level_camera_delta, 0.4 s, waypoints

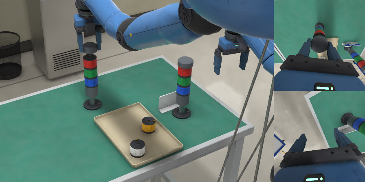R 349 864 1441, 0 100 0, -95 0 -32, 94. L -163 785 1450, 0 100 0, 97 0 26, 54. Base. Camera 1045, 0 56 83, 100 -1 0

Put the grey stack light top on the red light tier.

R500500500 L497514501500496500490 B500500500
